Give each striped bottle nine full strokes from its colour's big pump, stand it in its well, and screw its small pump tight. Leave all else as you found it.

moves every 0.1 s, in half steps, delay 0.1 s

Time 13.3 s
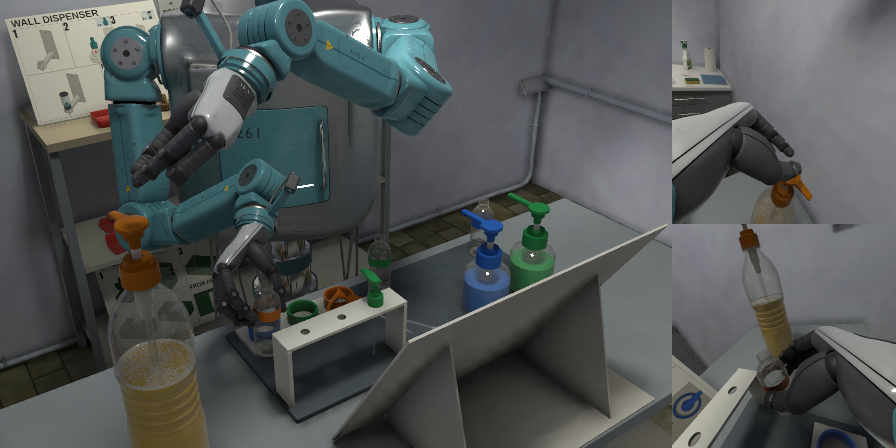C528 R468641454548560436420501440031t515522624i524568625m507569625e410650529 L449572410422557475469500595002t515469625i517448626m506456574e525579493

R437432453514486511500m499491497 L488528495t500494500e500502500
R439432452514486511500 L492520497e500502500
R438434450513486509500e463452433 L497510499t500496500
R438436450513488509500e452442430 Lt500495500
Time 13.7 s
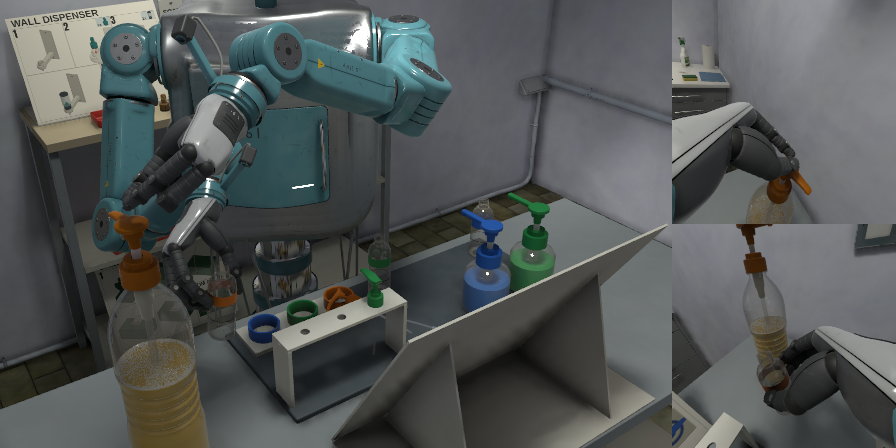C528 R455627444549570448426502432031t516522624i524569625m506568625e404641516 L448577409422557475469500595000t515463625i517449625m506456574e525579493

R438434450513488509500e458436436 Lt500495500
R439434452513486509500t502523494i498487497m500490497e469438446 Lt500495500
R441436456513486509500e475440452 Lt500497499i500503500
R444442458513488509500t502524493i498487496 Lt500495498i500505499m500500498
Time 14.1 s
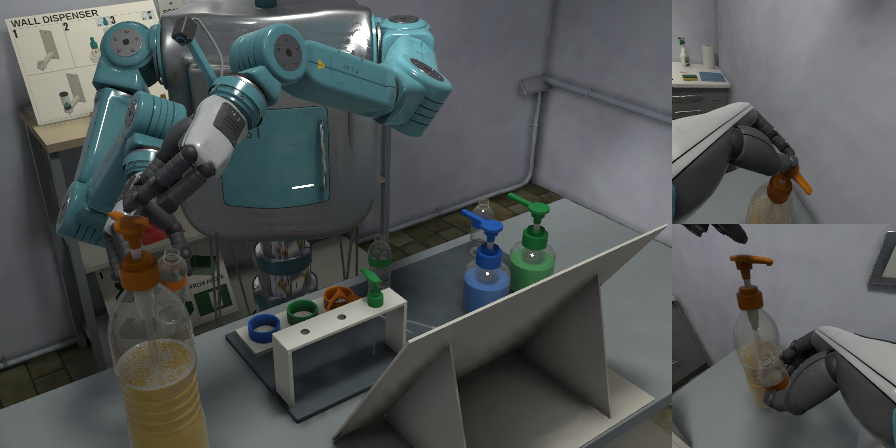C528 R441613434548578461433504426031t516522624i524569626m506568625e396628504 L448577409422557475469500595000t515460625i517448626m506456574e525579493

R449446460512490507500 Lm500500497
R457452463510492506500
R466462467507492505500 Lm500500497
R480476472504494505500 Lm500500497
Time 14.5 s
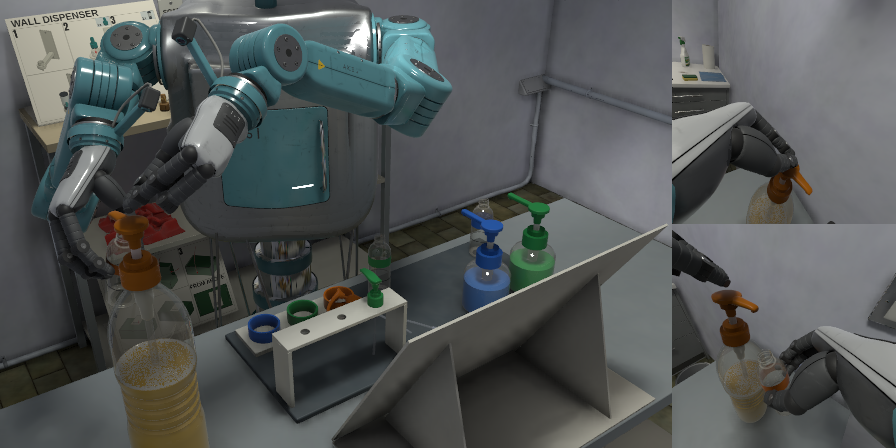C528 R432603426547583471439507421031t516522624i524568625m506568625e393617497 L448577409422557475469500595000t515460624i517449626m506456571e525579493

R498492474
R511502481
R511504490500500500500 Lt501496499i501504499
hold
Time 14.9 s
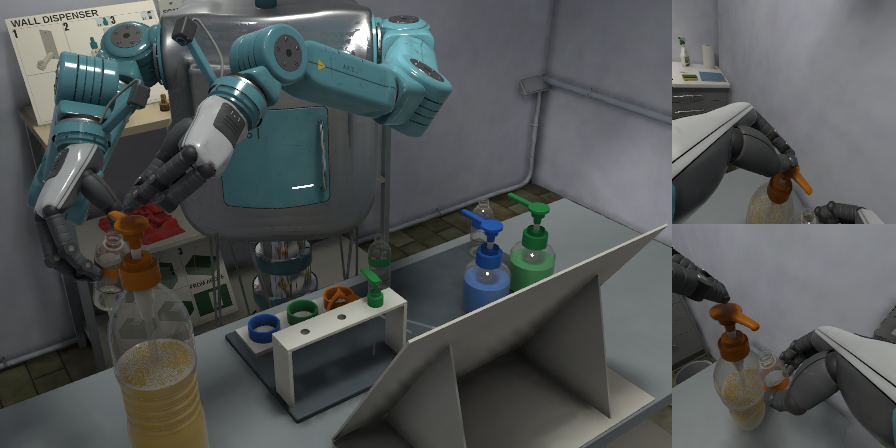C528 R433602422546584472440507421031t516522624i524569625m506568625e394614495 L448577409422557475469500595000t515460624i517449625m506456569e525579493

hold
hold
R502500490504500503500 L499506498
R506500481507502505500 L498510496t500496498
R507498483506502504500 L498512496
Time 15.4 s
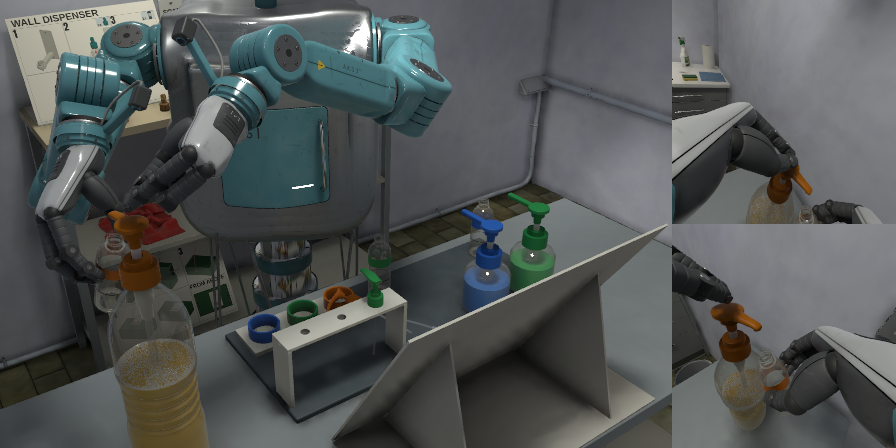C528 R433602421545585474439508421031t516522624i524569625m506568625e396612494 L447577409422557475469500595000t515461625i517449625m506456569e524579493

R505500491505500502500 L498512496i500503499e505498502
L497522499e509500500
L499532498e512510501
L501544497t499493498i501506498
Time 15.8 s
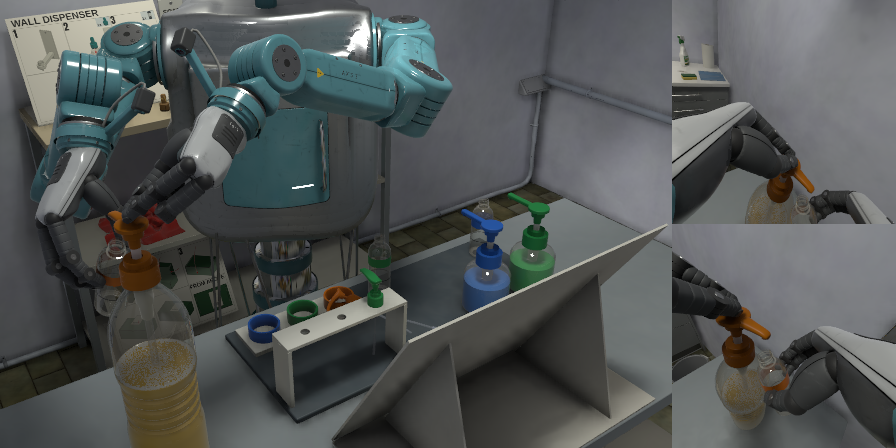C528 R434602419544587477439510421031t516522624i524569625m506568625e397610493 L447580409422557474469501595000t517460624i517450625m506456569e526580493

R498502496 L500550496t499483494i503516493m500500499
L499546494t501474488i505525487m501500497
L497540495t500478491i504520490
L498534496t499480493i503516493m500500497
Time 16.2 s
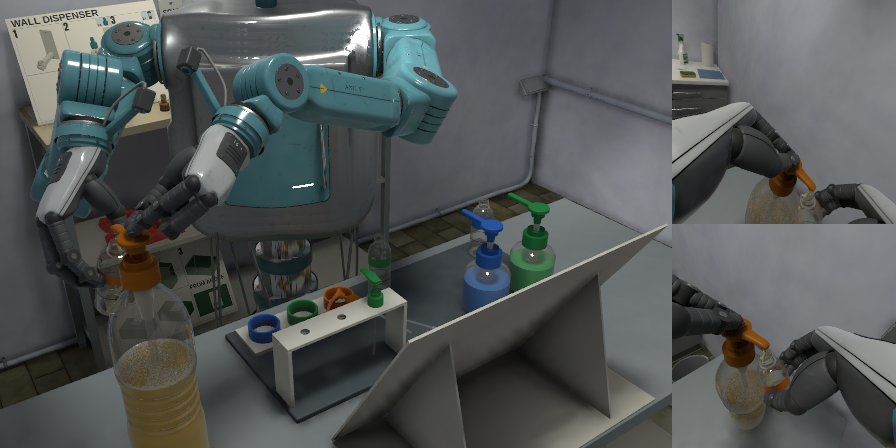C528 R434602419544587476439510421031t516522624i524569625m506568625e397610493 L448585408421556474469501595000t519460624i517452625m506456567e527583493

Lt500473488i505523488m500499498
Lt500472488m500499498
Lm500499498
hold
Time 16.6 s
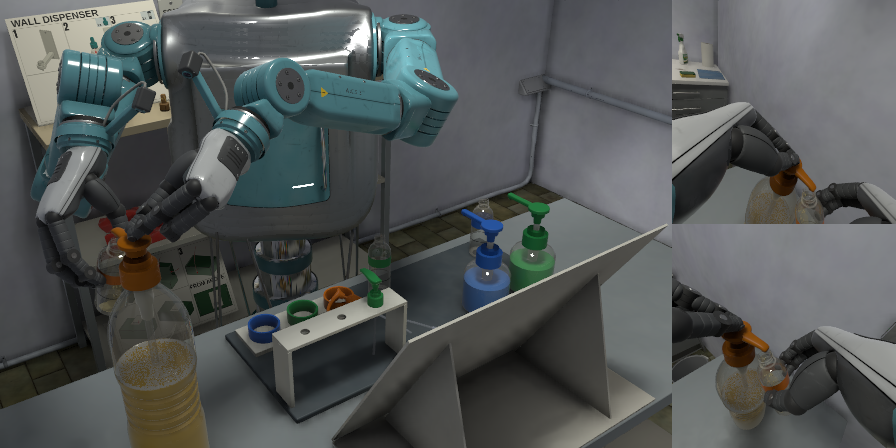C528 R434602420544587476439510421031t516522624i524569625m506568625e397610493 L448585408421555474469501595000t518459624i517451625m507455564e527583493

hold
R499502494
hold
R499502494
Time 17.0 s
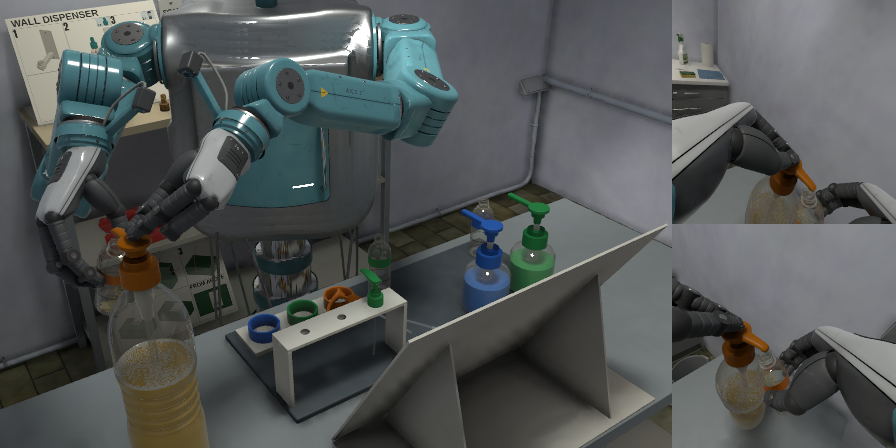C528 R434602419544587476439510421031t516522624i524569625m506568625e397610493 L448585408421555474469502595000t518459624i517451625m506455563e527583493

Rt501524493i499487497
hold
hold
hold
